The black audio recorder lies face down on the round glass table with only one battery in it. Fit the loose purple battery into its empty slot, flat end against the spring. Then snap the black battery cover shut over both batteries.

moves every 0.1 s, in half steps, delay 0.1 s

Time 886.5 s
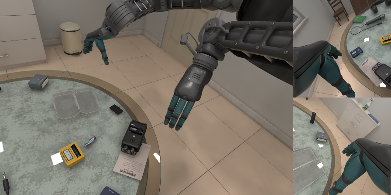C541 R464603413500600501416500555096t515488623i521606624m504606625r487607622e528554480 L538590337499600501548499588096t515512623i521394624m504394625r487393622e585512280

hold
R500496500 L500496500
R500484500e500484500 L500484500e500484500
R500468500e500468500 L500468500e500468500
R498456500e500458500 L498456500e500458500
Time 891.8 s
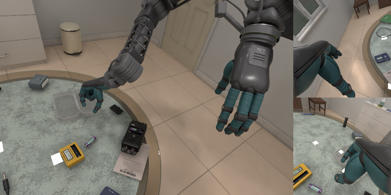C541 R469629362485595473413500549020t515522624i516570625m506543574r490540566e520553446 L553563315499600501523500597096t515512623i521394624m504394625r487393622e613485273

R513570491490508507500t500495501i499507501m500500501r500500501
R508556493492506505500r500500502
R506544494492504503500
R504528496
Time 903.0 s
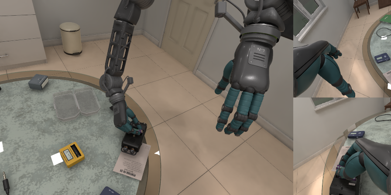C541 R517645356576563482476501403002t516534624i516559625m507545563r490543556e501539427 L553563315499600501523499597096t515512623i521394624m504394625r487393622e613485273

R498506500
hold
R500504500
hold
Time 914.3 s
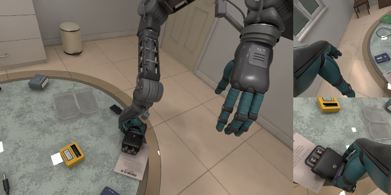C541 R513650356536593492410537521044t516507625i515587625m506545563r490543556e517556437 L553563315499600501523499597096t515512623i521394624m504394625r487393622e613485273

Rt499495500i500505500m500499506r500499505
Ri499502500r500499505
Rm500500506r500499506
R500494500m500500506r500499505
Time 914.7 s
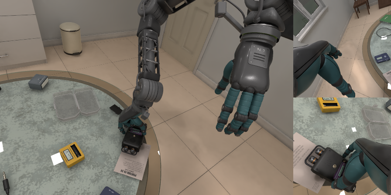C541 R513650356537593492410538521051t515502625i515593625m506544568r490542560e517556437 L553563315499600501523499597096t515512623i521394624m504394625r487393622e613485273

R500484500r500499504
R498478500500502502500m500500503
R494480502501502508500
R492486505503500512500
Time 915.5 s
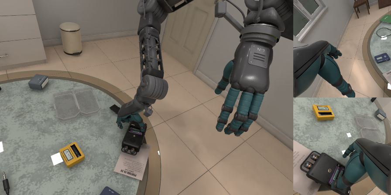C541 R509645358525597494406525523051t515502625i515592625m506544574r490540566e517555438 L553563315499600501523499597096t515512623i521394624m504394625r487393622e613485273

R492498503503500512500
R496498504501500508500
hold
hold
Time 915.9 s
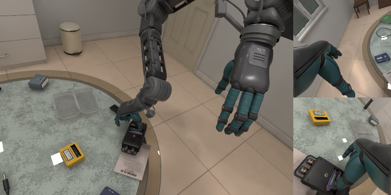C541 R507644359515599496404516524051t515502625i515592625m506544574r490540566e517556438 L553563315499600501523499597096t515512623i521394624m504394625r487393622e613485273

hold
hold
R500506500
R500510498
R500512498
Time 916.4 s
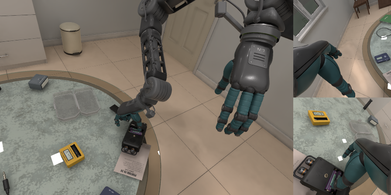C541 R507645359515599496404516524051t515502625i515592625m506544574r490540566e517556438 L553563315499600501523499597096t515512623i521394624m504394625r487393622e613485273

R498510498
R498510500
R498512500
R500512498t500501500
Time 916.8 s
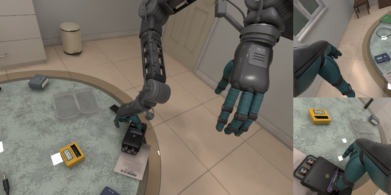C541 R507647359515599496404516524052t515501625i515592625m506544574r490540566e518557437 L553563315499600501523500597096t515512623i521394624m504394625r487393622e613485273

R500512498
R500512500
R500512500
R502512502502500500500t501503500
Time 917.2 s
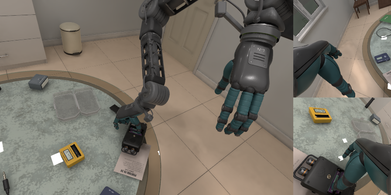C541 R506649358515599496404516524054t514499624i515592625m506544574r490540566e519558436 L553563315499600501523500597096t515512623i521394624m504394625r487393622e613485273

R506514502
R506516502t502506500
R502500500500500500500
R506500502502500502500t503507501
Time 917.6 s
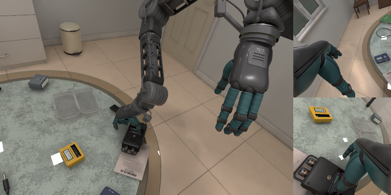C541 R506649358517598496405518524054t513499624i515592625m506544574r490540566e519558436 L552563315499600501523500597096t515512623i521394624m504394625r487393622e613485273

Rt502506501
Rt502504501
R502504500
hold
R502502500
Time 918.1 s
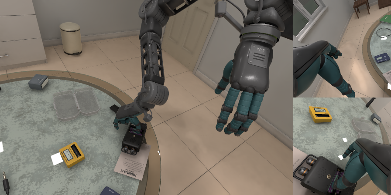C541 R506649358517599497404517524051t515502624i515592625m506544574r490540566e519558436 L553563315499600501523499597096t515512623i521394624m504394625r487393622e613485273

R504490502500500504500
R506474504500500506500
R507462512t500499500
R511456523t499497500
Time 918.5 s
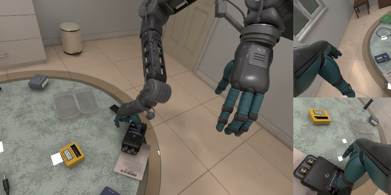C541 R507645359514599496404515524048t516505625i515592625m506544574r490540566e518557437 L553563315499600501523499597096t515512623i521394624m504394625r487393622e613485272

R514460527
R514466525
R509480515
hold
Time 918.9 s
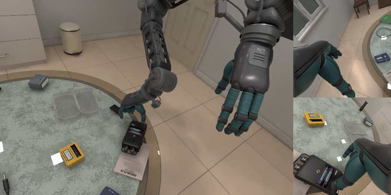C541 R510637364514599496404515524051t516502625i515592625m506544574r490540566e516552443 L553563315499600501523499597096t515512623i521394624m504394625r487393622e613485272

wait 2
Rt499498500i500501500
Rt499494500i500506500
Rt499490499i500510499
Rt500489498i500511498
Rt501491498
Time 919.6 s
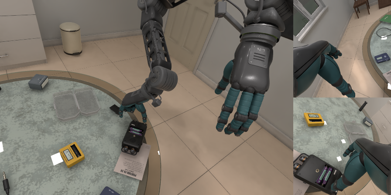C541 R510637364514599496404515524060t514496625i515598625m506544574r490540566e516551444 L553563315499600501523499597096t515512623i521394624m504394625r487393622e613485273

hold
Rt500498500
hold
hold
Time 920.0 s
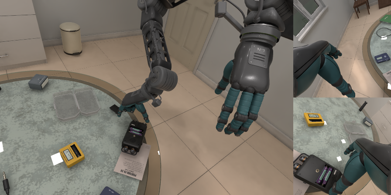C541 R510637364514599496404515524072t515487623i515605624m506544574r490540566e516551444 L553563315499600501523499597096t515512623i521394624m504394625r487393622e613485273

hold
hold
R487498519500484504500t500502500i500497501
R473498540500466506500t500511501i500482498
R464498556502456506500t500513501
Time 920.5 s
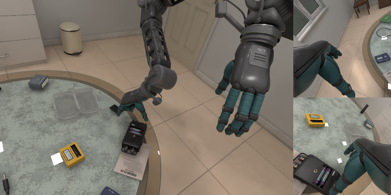C541 R508637367513599497402513516069t515490623i515603624m506544574r490540566e515549445 L553563315499600501523500597096t515512623i521394624m504394625r487393622e613485273

R460498558500452506500t500513498i500486491
R460498558500450506500t500512493i501488485
R460498558499450508500t501513484i501494490
R462504556499452508500t501510485i501497492
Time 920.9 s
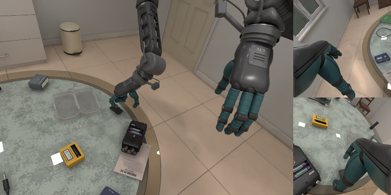C541 R499636380508600502402508480038t515508620i515579612m506544574r490540566e511533455 L553563315499600501523499597096t515512623i521394624m504394625r487393622e613485272

R465514554498452506500t500504491i501499497
R465526550498450506500t499501499i500499499
R467534548496452506500t500505500i501495499m500500498r500500498
R471538542496456506500t500502499i500498499m499500500r499500500
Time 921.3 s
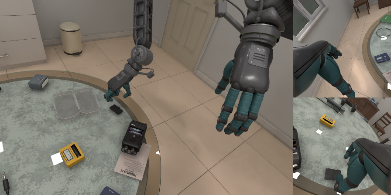C541 R491640391502600503416503446031t516515609i516578608m506544574r490540566e509520459 L553563315499600501523499597096t515512623i521394624m504394625r487393622e613485272

R476536537496458504500i500501500m500500501r500500501
R480530529498466504500
R485524523498476502500
R491514511498486502500
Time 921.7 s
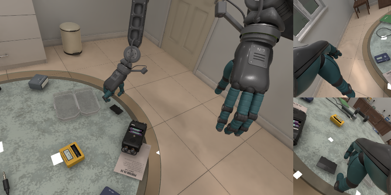C541 R487647399499600501435500424029t516517607i516577608m506544574r490540566e510520461 L553563315499600501523499597096t515512623i521394624m504394625r487393622e613485272

R498504506
R498498500500500500500
hold
R500500500
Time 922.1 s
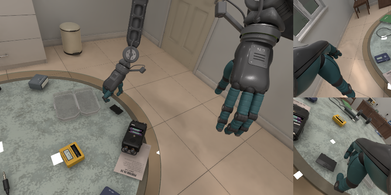C541 R486648400499600500438499422029t516517607i516578608m506544574r490540566e510521461 L553563315499600501523499597096t515512623i521394624m504394625r487393622e613485272

R502502498
R509508489
R515516479
R520522471
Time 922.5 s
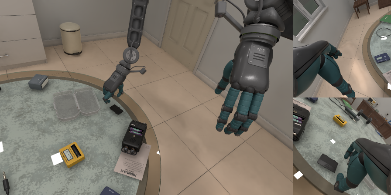C541 R487650398499600500438499422029t516517607i516578608m506544574r490540566e510522461 L553563315499600501523499597096t515512623i521394624m504394625r487393622e613485273

R522526471
R515526477e503530486
R509524487
R502522494
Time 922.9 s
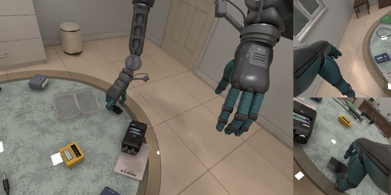C541 R491655393499600500438499422029t516517607i516578608m506544574r490540566e512529459 L553563315499600501523500597096t515512623i521394624m504394625r487393622e613485273

R502520500
hold
R500502500
hold
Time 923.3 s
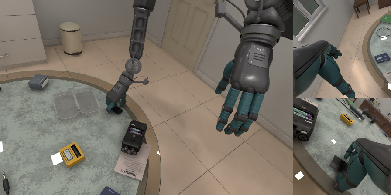C541 R491658393499600500438499422029t516517607i516578608m506544574r490540566e513533458 L553563315499600501523499597096t515512623i521394624m504394625r487393622e613485273

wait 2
R500504500
R498508500
R500508500
R500508500
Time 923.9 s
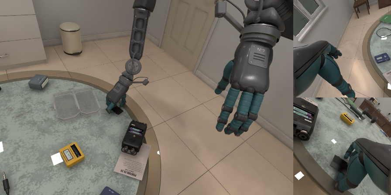C541 R491659393499600500438499422029t516517607i516578608m506544574r490540566e513534457 L553563315499600501523499597096t515512623i521394624m504394625r487393622e613485273

R500500500t500499500
hold
hold
hold
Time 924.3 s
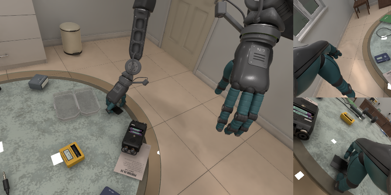C541 R491659393499600500438499422029t516516607i516578608m506544574r490540566e513534457 L553563315499600501523499597096t515512623i521394624m504394625r487393622e613485273

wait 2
R500498498500502500500
R498498498500502498500t501505500i500495500
R498498498
Ri501495500
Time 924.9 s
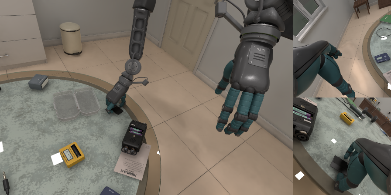C541 R491659392500600500437500422026t516519607i516575608m506544574r490540566e513534457 L553563315499600501523499597096t515512623i521394624m504394625r487393622e613485273

Rt501503500i501495500
Rt500502500i500495500
Ri500495500
Rt499499500i500499500
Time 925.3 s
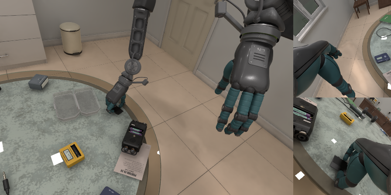C541 R491659392500600500437500422020t517522607i517570608m506544574r490540566e513533457 L553563315499600501523499597096t515512623i521394624m504394625r487393622e613485273

Rt500501499i501497499m500500499r500500499
Rt500504498i501494497m500500497r500500497
Rt501506498i501493497
Rm500500497r500500497
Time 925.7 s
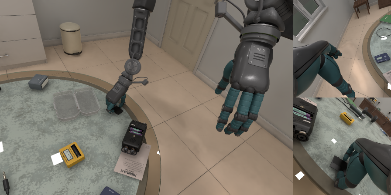C541 R491659392500600500437500422020t517522607i517569608m506544572r490540564e513533457 L553563315499600501523499597096t515512623i521394624m504394625r487393622e613485273

Rt500507498i501491497m500500497r500500497
Rm500500497r500500497
Rm500500497r500500497
hold
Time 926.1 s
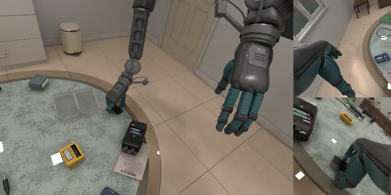C541 R491659392500600500437500422020t517522607i517569608m506544569r490540561e513533457 L553563315499600501523499597096t515512623i521394624m504394625r487393622e613485273

Rm500500497r500501497
hold
Rm500500497r500501498
hold
Rm500501498r500501499
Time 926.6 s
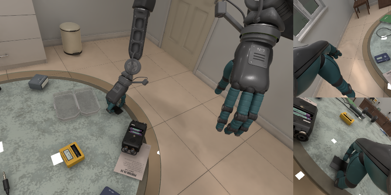C541 R491659392500600500437500422020t517522607i517569608m506544565r490542557e513533457 L553563315499600501523499597096t515512623i521394624m504394625r487393622e613485273

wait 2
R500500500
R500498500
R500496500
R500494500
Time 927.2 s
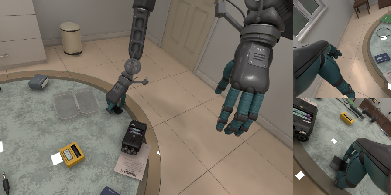C541 R491658392500600500437500422020t517522607i517569608m506545563r490542556e513533457 L553563315499600501523499597096t515512623i521394624m504394625r487393622e613485273

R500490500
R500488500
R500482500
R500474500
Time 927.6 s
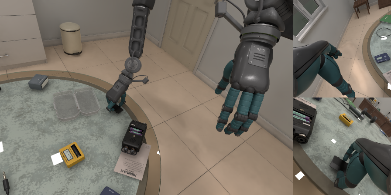C541 R491656392500600500437500422017t517524607i517566607m506545563r490542556e512531458 L553563315499600501523499597096t515512623i521394624m504394625r487393622e613485273

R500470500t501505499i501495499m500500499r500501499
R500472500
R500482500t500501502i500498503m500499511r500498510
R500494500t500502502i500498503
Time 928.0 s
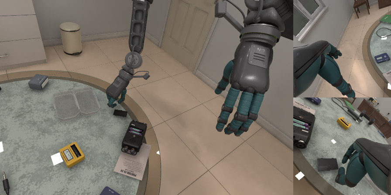C541 R491650392500600500437500422005t518531605i519558605m506545563r490543556e510526459 L553563315499600501523499597096t515512623i521394624m504394625r487393622e613485273

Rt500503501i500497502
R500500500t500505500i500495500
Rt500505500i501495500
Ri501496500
